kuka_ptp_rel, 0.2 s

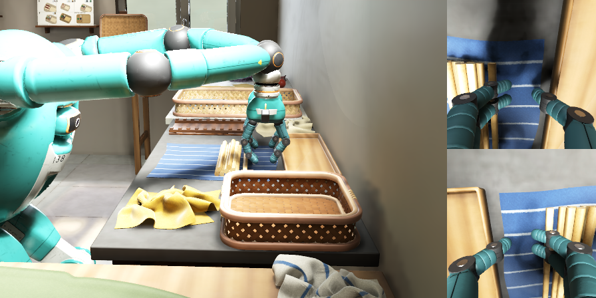R joints 122 39 -78 54 96 -93 -138, 657 -95 37, -1 -1 -100, -100 1 1, 27, tips 0 -23 145, 12 22 146, -12 22 146. L joints 130 33 -96 47 -69 85 39, 661 63 31, -2 -1 -100, 100 -1 -2, 28, tips 0 23 146, 12 -22 147, -12 -21 147. Torso joints 328. Base. Camera 609 -1269 391, -4 96 -27, 100 4 0

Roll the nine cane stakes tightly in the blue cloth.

R: PTP_REL {A1 -0.38, A2 -0.63, A3 -0.02, A4 -1.15, A5 -0.04, A6 -0.01, A7 -0.63}
R: GRIP(27.5)
L: PTP_REL {A1 -0.45, A2 -0.19, A3 -0.08, A4 -0.25, A5 -0.15, A6 -0.41, A7 -0.17}
L: GRIP(27.7)
